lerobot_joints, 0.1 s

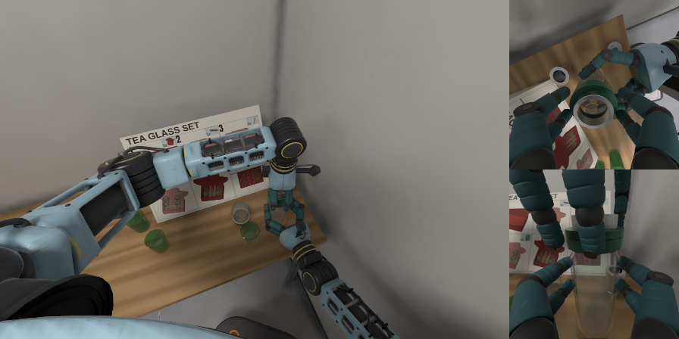R joints 4 15 -51 78 32 20 72, 484 36 99, 76 65 -4, 65 -76 0, 59, tips 18 -36 130, 19 39 131, -19 39 131, -19 -36 131. L joints 56 20 -69 87 58 -94 75, 488 38 161, -1 0 -100, -97 -26 1, 65, tips 18 41 131, 19 -41 131, -19 -41 131, -19 41 131. Torso joints 808. Base. Head 16 52. Camera 149 1 722, 58 18 -80, 28 -96 -2
{"right_j1.pos": 4.0, "right_j2.pos": 15.3, "right_j3.pos": -50.9, "right_j4.pos": 77.5, "right_j5.pos": 31.7, "right_j6.pos": 20.2, "right_j7.pos": 72.2, "right_grip.pos": 52, "right_thumb_x.pos": 18.3, "right_thumb_y.pos": -36.2, "right_thumb_z.pos": 130.4, "right_index_x.pos": 18.6, "right_index_y.pos": 38.6, "right_index_z.pos": 131.1, "right_middle_x.pos": -18.6, "right_middle_y.pos": 39.0, "right_middle_z.pos": 131.1, "right_ring_x.pos": -18.6, "right_ring_y.pos": -36.0, "right_ring_z.pos": 130.9, "left_j1.pos": 55.9, "left_j2.pos": 19.9, "left_j3.pos": -69.4, "left_j4.pos": 87.3, "left_j5.pos": 57.5, "left_j6.pos": -94.1, "left_j7.pos": 74.9, "left_grip.pos": 58, "left_thumb_x.pos": 18.5, "left_thumb_y.pos": 40.6, "left_thumb_z.pos": 131.0, "left_index_x.pos": 18.6, "left_index_y.pos": -40.6, "left_index_z.pos": 131.1, "left_middle_x.pos": -18.6, "left_middle_y.pos": -40.5, "left_middle_z.pos": 131.0, "left_ring_x.pos": -18.6, "left_ring_y.pos": 40.8, "left_ring_z.pos": 130.9, "t1.pos": 808.5, "forward.pos": 0.0, "left.pos": 0.0, "turn_left.pos": 0.0, "pan.pos": 16.3, "tilt.pos": 52.0}

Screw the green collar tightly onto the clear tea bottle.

{"right_j1.pos": 4.1, "right_j2.pos": 15.3, "right_j3.pos": -51.0, "right_j4.pos": 77.5, "right_j5.pos": 31.7, "right_j6.pos": 20.4, "right_j7.pos": 72.3, "right_grip.pos": 39, "right_thumb_x.pos": 18.3, "right_thumb_y.pos": -10.2, "right_thumb_z.pos": 124.4, "right_index_x.pos": 18.6, "right_index_y.pos": -1.4, "right_index_z.pos": 119.3, "right_middle_x.pos": -18.6, "right_middle_y.pos": -2.1, "right_middle_z.pos": 118.2, "right_ring_x.pos": -18.6, "right_ring_y.pos": 2.9, "right_ring_z.pos": 117.0, "left_j1.pos": 51.6, "left_j2.pos": 18.2, "left_j3.pos": -63.9, "left_j4.pos": 87.5, "left_j5.pos": 52.3, "left_j6.pos": -97.3, "left_j7.pos": 109.3, "left_grip.pos": 58, "left_thumb_x.pos": 18.3, "left_thumb_y.pos": 41.3, "left_thumb_z.pos": 131.3, "left_index_x.pos": 18.6, "left_index_y.pos": -41.1, "left_index_z.pos": 131.0, "left_middle_x.pos": -18.6, "left_middle_y.pos": -40.8, "left_middle_z.pos": 131.0, "left_ring_x.pos": -18.6, "left_ring_y.pos": 40.5, "left_ring_z.pos": 130.9, "t1.pos": 808.5, "forward.pos": -0.1, "left.pos": 0.0, "turn_left.pos": 0.0, "pan.pos": 16.3, "tilt.pos": 52.0}
